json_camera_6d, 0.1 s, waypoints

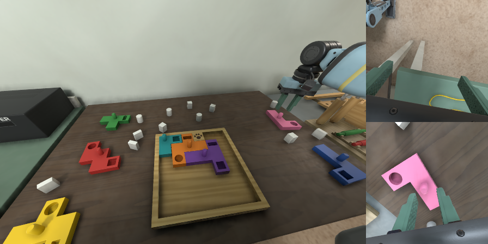R 439 -64 531, -2 76 65, -96 -19 20, 33. L -499 303 40, 0 76 65, -99 10 -12, 110. Base. Head -10 40. Camera 371, 0 -76 -65
{"right": {"position": [0.439, -0.064, 0.531], "rotation": [-0.276, 0.622, -0.732, -0.961, -0.192, 0.199], "gripper": 0.033}, "left": {"position": [-0.499, 0.303, 0.040], "rotation": [0.160, 0.637, -0.754, -0.987, 0.104, -0.121], "gripper": 0.110}, "base": [0.000, 0.000, 0.000], "head": [-0.169, 0.706]}

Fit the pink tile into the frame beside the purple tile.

{"right": {"position": [0.441, -0.061, 0.535], "rotation": [-0.266, 0.627, -0.732, -0.964, -0.182, 0.194], "gripper": 0.033}, "left": {"position": [-0.499, 0.303, 0.040], "rotation": [0.169, 0.639, -0.750, -0.986, 0.109, -0.128], "gripper": 0.110}, "base": [0.000, 0.000, 0.000], "head": [-0.169, 0.706]}
